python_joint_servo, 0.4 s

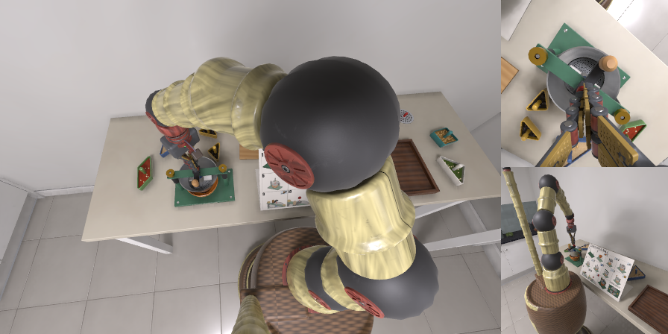R joints -45 3 28 97 0 50 2, 397 370 218, 1 0 -100, -69 73 0, 0. Torso joints 262. Camera 38 192 873, 46 -3 -89, -5 -100 0
arm.servo_j([-0.790, 0.059, 0.493, 1.697, -0.003, 0.880, 0.033])
arm.gripper.move(0.000)
torso.move(0.262)

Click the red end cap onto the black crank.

arm.servo_j([-0.790, 0.089, 0.519, 1.697, -0.003, 0.827, 0.033])
